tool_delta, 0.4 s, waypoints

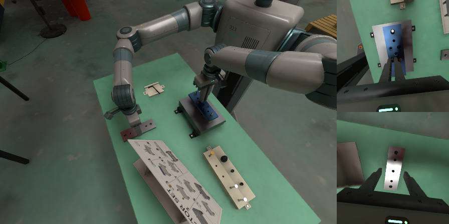R -172 692 348, 0 100 0, -46 0 89, 78. L 170 609 465, 0 100 0, -89 0 -45, 10. Base. Camera 741, -1 84 54, 100 1 0

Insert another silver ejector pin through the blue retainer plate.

R500499500500500500500 L500500501500499500516 B500500500
